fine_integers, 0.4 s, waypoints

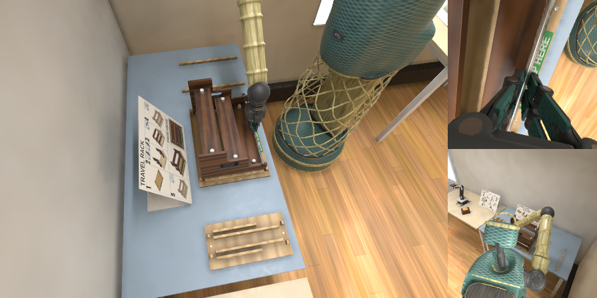R 678 86 98, 0 0 -100, -94 34 0, 9. Base. Camera 1128 600 1059, -24 -43 -87, -87 50 0
67778,8610,9799,17980,-25723,-7,893,0,0,0

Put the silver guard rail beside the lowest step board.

67791,8595,8649,17995,-25745,3,0,-4,2,-1
